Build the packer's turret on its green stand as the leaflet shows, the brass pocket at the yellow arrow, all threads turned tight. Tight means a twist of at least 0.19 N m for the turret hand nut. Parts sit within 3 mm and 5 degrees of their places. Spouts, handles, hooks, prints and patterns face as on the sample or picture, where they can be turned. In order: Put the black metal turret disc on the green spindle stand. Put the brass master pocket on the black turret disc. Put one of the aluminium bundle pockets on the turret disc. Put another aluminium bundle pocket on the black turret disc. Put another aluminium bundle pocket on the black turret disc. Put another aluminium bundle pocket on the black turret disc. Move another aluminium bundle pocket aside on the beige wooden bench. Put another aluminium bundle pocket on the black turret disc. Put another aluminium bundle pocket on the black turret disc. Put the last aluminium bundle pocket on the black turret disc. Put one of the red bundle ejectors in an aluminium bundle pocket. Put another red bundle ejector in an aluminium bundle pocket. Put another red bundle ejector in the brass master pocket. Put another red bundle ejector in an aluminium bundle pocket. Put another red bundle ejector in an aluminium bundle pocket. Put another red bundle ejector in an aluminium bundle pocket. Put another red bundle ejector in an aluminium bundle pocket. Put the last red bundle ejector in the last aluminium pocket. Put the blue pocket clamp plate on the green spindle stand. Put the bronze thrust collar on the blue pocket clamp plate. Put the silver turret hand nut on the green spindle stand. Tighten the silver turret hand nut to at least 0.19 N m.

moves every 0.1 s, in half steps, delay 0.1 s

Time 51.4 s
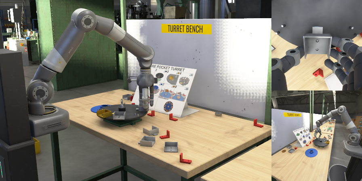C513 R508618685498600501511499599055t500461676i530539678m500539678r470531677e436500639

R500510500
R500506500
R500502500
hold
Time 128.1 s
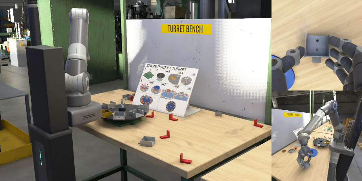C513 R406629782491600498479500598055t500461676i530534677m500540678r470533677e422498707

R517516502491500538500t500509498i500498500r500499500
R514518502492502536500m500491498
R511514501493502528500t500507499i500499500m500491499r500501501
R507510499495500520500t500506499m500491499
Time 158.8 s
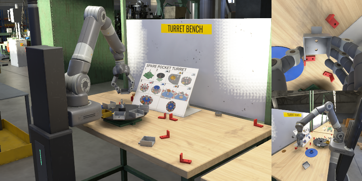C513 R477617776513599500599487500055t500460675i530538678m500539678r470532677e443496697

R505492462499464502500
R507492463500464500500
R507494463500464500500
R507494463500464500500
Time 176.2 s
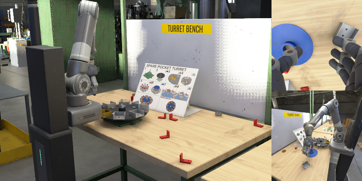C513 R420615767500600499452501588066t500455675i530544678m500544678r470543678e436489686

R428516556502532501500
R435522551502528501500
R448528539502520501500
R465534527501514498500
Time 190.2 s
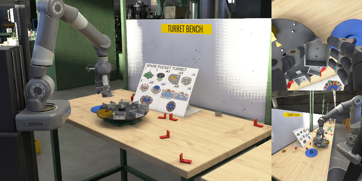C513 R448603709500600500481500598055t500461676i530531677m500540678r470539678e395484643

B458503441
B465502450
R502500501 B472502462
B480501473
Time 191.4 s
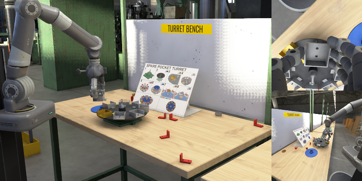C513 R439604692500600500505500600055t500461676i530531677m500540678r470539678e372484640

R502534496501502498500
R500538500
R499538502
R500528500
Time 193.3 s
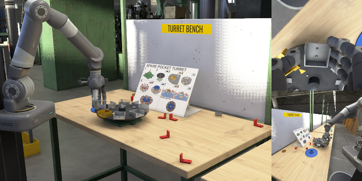C513 R440619691501600501506499600055t500461676i530531677m500540679r470539678e383487639

hold
hold
R501500498t500507499m500494499r500495499
R501498498t500501500m500499500r500499500
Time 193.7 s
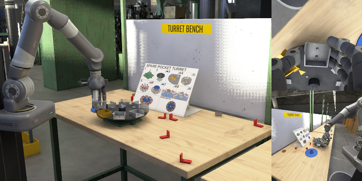C513 R441620691501600501506499600055t500461676i530531677m500540678r470539678e384487639

Rt500499500i500501500m500501500r500501500
R500496500t500497500i500503500m500502500r500502500
R500490500t500496500i500505500m500503500r500503500
R500484500t500495500i500509500m500505500r500505500
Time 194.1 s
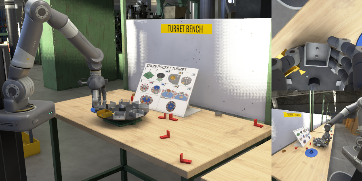C513 R441619691501600501506499600059t500459676i530533678m500542679r470541679e383487639

R500482500i500509501m500503500r500503500
R500482500m500500499r500501500
R500484500i500504500
R498490499m500499500
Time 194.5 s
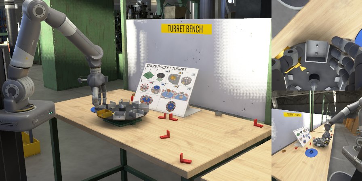C513 R441615691502600501506499600066t500455676i530542678m500544678r470544679e380486639

R498496499
hold
hold
R500496500
R500486500e504488500
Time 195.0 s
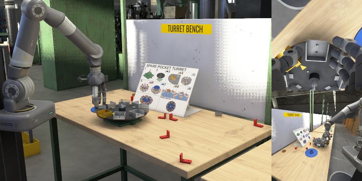C513 R440614691501600501506499600065t500455676i530543678m500544678r470544679e379486639

R500474500e505474498
R501462498e503462499
R500452500e497458501
R500446500e493456501
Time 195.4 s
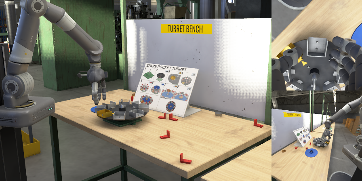C513 R441607691501600501506499600065t500455676i530543678m500544678r470544679e379481639

R500452500e497458501
R500458500e502458501
R500458500e502458501
R498458499e502458501
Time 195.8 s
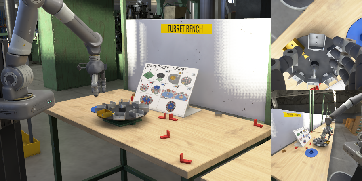C513 R441597691502600501506499600065t500455676i530543678m500544678r470544679e378471639

R498458499e502458501
R500460500e504458502
R500458500e502458501
R500458500e503458499
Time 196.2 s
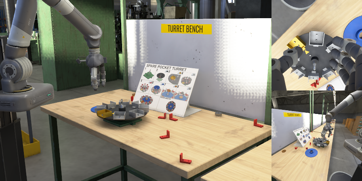C513 R441587691501600501506499600065t500455676i530543678m500544678r470544679e378461639

R501464498e507460499
R500474500e511466501
R500488500e506482501
hold
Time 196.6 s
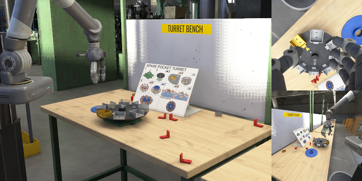C513 R441580691501600501506499600065t500455676i530543678m500544678r470544679e379453639

hold
hold
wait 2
Rt500494502i500509502m500505501r500508501
Rt500480504i500526502m500518503r500530502
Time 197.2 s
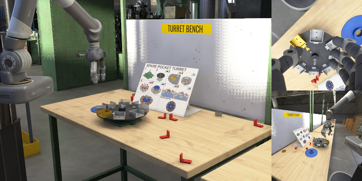C513 R441581691501600501506499600065t500455676i530543678m500544678r470544679e380452639

Rt500467503i500553495m500533502r500561491
Rt500460499i500559486m500538499r500561483
Rt500470496i500549480m500528496r500541482
Rt500484496m500515497r500522486
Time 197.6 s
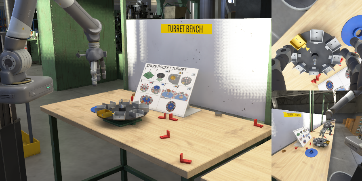C513 R441581691501600501506499600128t500425680i530594676m500576681r470600673e380452639

Rt500493497i500515489r500513490
hold
R500498500t500500499m500497500
R499488506t500510500i500501499m500489500
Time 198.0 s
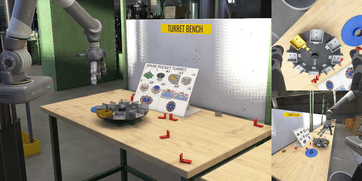C513 R441581691501600501506499600152t500409676i530624658m500591678r470623658e380452639

R500476513t500512500m500489500
R499484539t500511499m500490499
R500506569500498500500t500508499m500490499
R502528588t500507500m500489500
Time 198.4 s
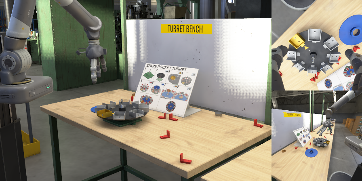C513 R440577695502600501506499600134t500420676i530623658m500578678r470624657e379452640

R506542594t500506500m500488500
R508548593502498496500t500506500m500488500
R516550592t500507500m500488500
R524552589502498496500t500508500m500488500
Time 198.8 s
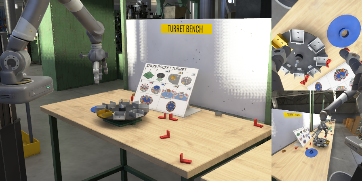C513 R442586715502600500504500600112t500428676i530623659m500563678r470624657e396459647

R532552589504498497500t500508500m500488500
R540552584504498497500t500509500m500488500
R547550578503498495500t500509500m500488500
R555550575t500509499m500488500
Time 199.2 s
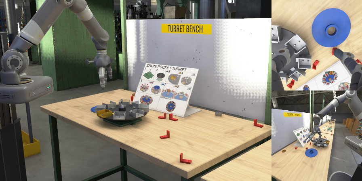C513 R448597734503600501503499600089t500436676i530623659m500549678r470624657e410472660

R561550572504498497500t500510500m500488500
R563556564504498497500t500509500m500488500
R560562556503498495500t500511500m500488500
R546568542t500511500m500495500
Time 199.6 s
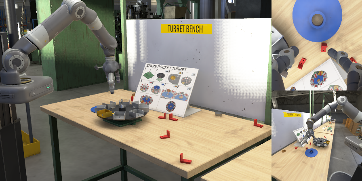C513 R461609750504600502502498600064t500447676i530623659m500534678r470624657e420487673

R529568527t500512500m500495500
R517556511t500512500
R510538503t500512500m500498500
R504518500
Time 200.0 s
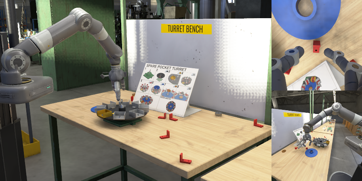C513 R468623757506600502501498600044t500460676i530623659m500527678r470624657e425500681

R500506500t500503499i500501499m500495499r500499501
Rt500502500i500502498m500499500r500501500
Rt500503499i500502498m500497499
Rt500508498i500499500m500492497r500496504
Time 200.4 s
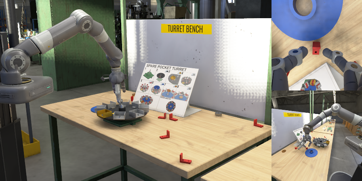C513 R468626757506600502501498600033t500467676i530622659m500524678r470624657e426502682

Rt500504500i500502498m500502500r500499500
R501504498i500505496
R503518499i500503497m500506502r500502498
R503528499i500504496r500503497
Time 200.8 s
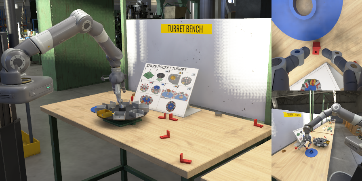C513 R468626757506600503501497600028t500472675i530621660m500523677r470621660e426502682

R500526500i500502498r500503497
R499518502r500505496
R498508499r500503497
hold
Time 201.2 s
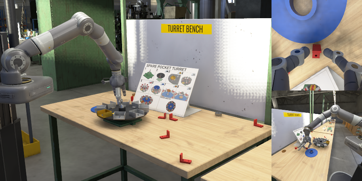C513 R468631757506600502501497600031t500472676i530624657m500526678r470620661e427505683

Rr500505496
Rr500505496
Rt500505500m500495500r500505495
hold
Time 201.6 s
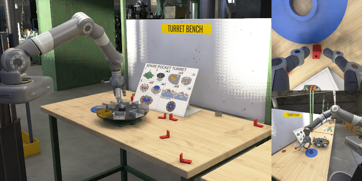C513 R468631756506600503501497600031t500472676i530625657m500526678r470622660e427505683

Rt500505500m500495500
Rt500505500m500495500
Rt500505500m500495500
Rt500501500m500497499
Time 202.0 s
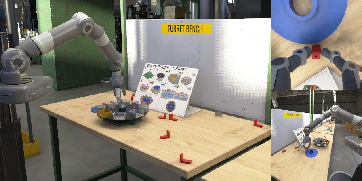C513 R468631757506600503501497600019t500477676i530625657m500520678r470624657e427505683

Rt500507497i500496504m500488495r500497503
Rt500513494i500493506m500478490r500494505
R500496500t500517493i500493506m500475488r500493506
R500484500i500492506r500492506
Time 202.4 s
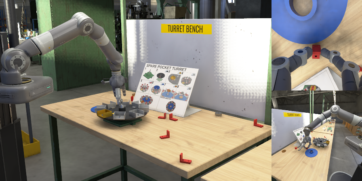C513 R468631757506600502501497600016t500479675i530620661m500518677r470620660e427505683

R500466500i500492506m500475489r500492506
R499448497i500492506r500492505
R502432492500504500500i500492505r500492505
R505418480500512500500i500492505r500492505
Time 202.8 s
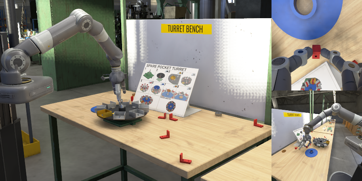C513 R468623756507600503502497600016t500479675i530611668m500518677r470611667e426501681

R509418462500518500500i500493504r500492505
R517432437500520500500i500493504r500492505
R522454417500522500500i500494503r500492504
R526474406500526500500i500495502r500492504e496462440
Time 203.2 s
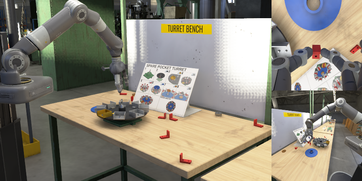C513 R471607746508600502515497599016t500479675i530602673m500518677r470601673e422489674

R526488399499528502500i500496502
R526494399499528502500i500496502
R526492399500528500500
R526492399498530499500
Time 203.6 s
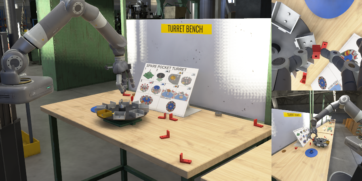C513 R477604724508600501535496593016t500479675i530596676m500518677r470595676e420481661

R526492399497530501500
R526492401500528500500
R526494399500528500500
R526492399498528499500
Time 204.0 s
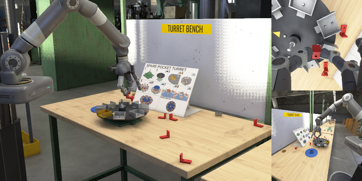C513 R483602702508600499555496583016t500479675i530596676m500518677r470595676e418476651

R526492401497526501500
R526494401499524502500
R526500404500522500500
R524514414498518499500
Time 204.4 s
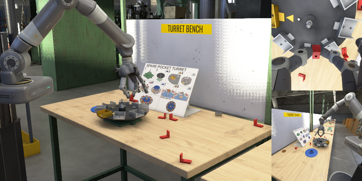C513 R488601680507600497571497571016t500479675i530595676m500518677r470595676e416473642

R516530434498512499500
R508544464500508500500
R502548486
R501538498
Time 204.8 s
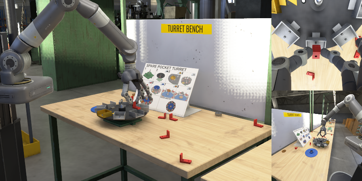C513 R492609668507600496576497564016t500479675i530595676m500518677r470595676e418475637

R499524502
hold
R498502499
hold
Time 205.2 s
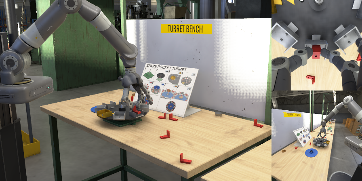C513 R492613668507600496576497565016t500479675i530595676m500518677r470595676e421478638

hold
hold
R500500500498502499500
R499502502
R499506502498502499500
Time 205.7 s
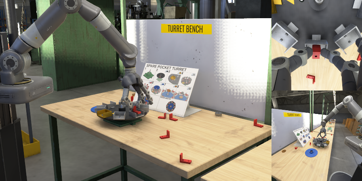C513 R492613668508600495577497564016t500479675i530595676m500518677r470595676e421478638

R498510499
R500512500
R500510500
R500506500
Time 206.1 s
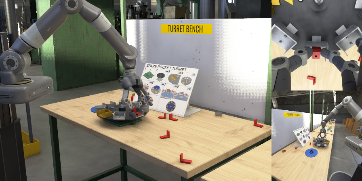C513 R491615668508600495577497563016t500479675i530595676m500518677r470595676e422478639

hold
hold
R500500500i500499500m500477490
Rt500507497m500488496
R500498500t500499500i500501500m500500501
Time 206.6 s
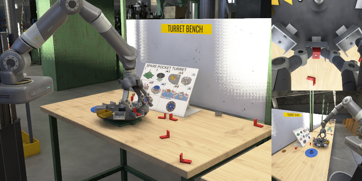C513 R492616669508600495577497563016t500479675i530595676m500518677r470595676e422479639

Rt500498500i500501500m500501500
R500496500t500497500m500502499
R498496499t500496500m500503499
R498494499t500496500m500503500
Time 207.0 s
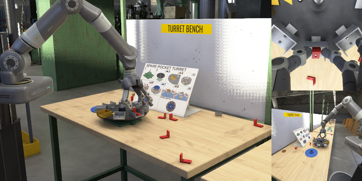C513 R492615669508600495577497563021t500476675i530596676m500521678r470595676e422479639

R500486500t500496500m500503500
R500474500
R505456504i500511494m500502500r500511494
R508444511500504500500i500517490r500519489
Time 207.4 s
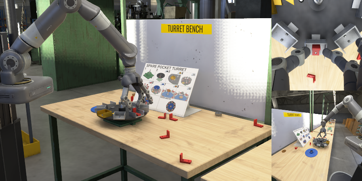C513 R492611669508600495577497563028t500473675i530596676m500524678r470595676e420477639

R523452527500516500500i500520487m500502500r500520488
R535470542500528500500i500516489r500517488
R541482549499534502500i500512491r500511492
R538488545500536500500t500500501i500508494r500508494
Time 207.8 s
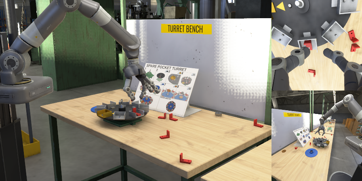C513 R497602675507600494586497551030t500472675i530618662m500526678r470618662e419476642

R535488542500534500500
R531488537500530500500i500502498
R530498534501524498500r500500499
R525506530501518498500i500502498
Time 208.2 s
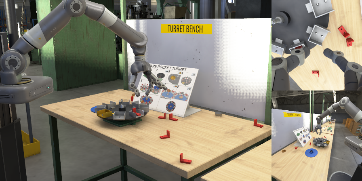C513 R505600684505600492596497529031t500472676i530623659m500526678r470624657e424482650

R515516516500512500500r500502498
R507518508i500504496
R502512501
R500504500
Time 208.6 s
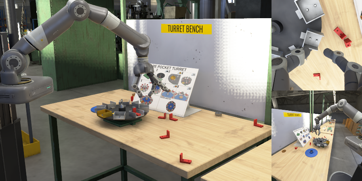C513 R508603688504600492598498521031t500472676i530622659m500526678r470622659e427487654

hold
hold
Ri500504496
B500500494
Ri500503497 B500500488
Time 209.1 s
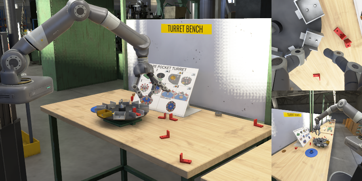C513 R508603688505600492598497522031t500472676i530622659m500526678r470623658e427487654

B500500487
B502500494
Ri500503497 B507500498
B516500498
